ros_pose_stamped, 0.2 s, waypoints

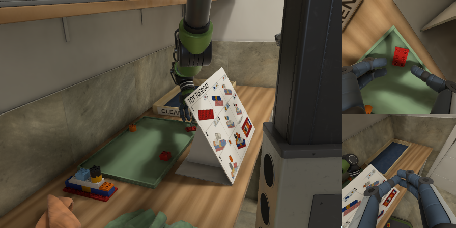R 480 -87 371, 79 26 -56, 27 -96 -6, 0, tips 0 -4 145, 12 4 146, -12 5 146. L 532 251 38, 1 0 -100, -93 -36 -1, 44, tips 0 31 129, 12 -30 130, -12 -30 131. Base. Camera -594 292 544, 93 3 -38, 1 -100 -4
right_pose: {position: {x: 0.4796, y: -0.0865, z: 0.3709}, orientation: {x: -0.877, y: -0.108, z: -0.459, w: 0.093}}
right_gripper: {position: 0.0000}
right_thumb: {thumb_x: 0.0000, thumb_y: -0.0040, thumb_z: 0.1446}
right_index: {index_x: 0.0115, index_y: 0.0044, index_z: 0.1462}
right_middle: {middle_x: -0.0115, middle_y: 0.0051, middle_z: 0.1460}
left_pose: {position: {x: 0.5322, y: 0.2508, z: 0.0382}, orientation: {x: -0.825, y: 0.566, z: -0.001, w: 0.003}}
left_gripper: {position: 0.0440}
left_thumb: {thumb_x: 0.0000, thumb_y: 0.0310, thumb_z: 0.1293}
left_index: {index_x: 0.0115, index_y: -0.0301, index_z: 0.1305}
left_middle: {middle_x: -0.0115, middle_y: -0.0301, middle_z: 0.1309}
base: {forward: 0.0000, left: 0.0000, turn_left: 0.000}

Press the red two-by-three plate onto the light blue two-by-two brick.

right_pose: {position: {x: 0.4801, y: -0.0867, z: 0.3707}, orientation: {x: -0.877, y: -0.108, z: -0.459, w: 0.093}}
right_thumb: {thumb_x: 0.0000, thumb_y: -0.0028, thumb_z: 0.1442}
right_index: {index_x: 0.0115, index_y: 0.0040, index_z: 0.1461}
right_middle: {middle_x: -0.0115, middle_y: 0.0037, middle_z: 0.1458}
left_pose: {position: {x: 0.5319, y: 0.2508, z: 0.0381}, orientation: {x: -0.823, y: 0.569, z: -0.001, w: 0.001}}
left_gripper: {position: 0.0444}
left_thumb: {thumb_x: 0.0000, thumb_y: 0.0310, thumb_z: 0.1292}
left_index: {index_x: 0.0115, index_y: -0.0302, index_z: 0.1304}
left_middle: {middle_x: -0.0115, middle_y: -0.0298, middle_z: 0.1307}
base: {forward: 0.0000, left: -0.0001, turn_left: 0.000}
